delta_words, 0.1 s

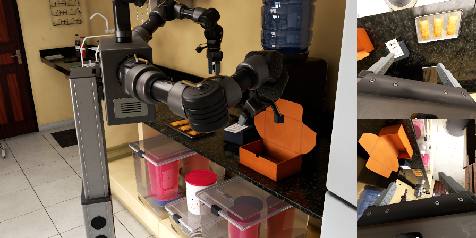R 243 398 1173, -8 67 73, -82 38 -43, 110. L 168 413 1867, 0 100 0, -21 0 98, 110. Camera 749, -1 33 94, 100 3 0

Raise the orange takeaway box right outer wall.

R right 3 up 18 away 26 ccw 11 tipright 9 L right 0
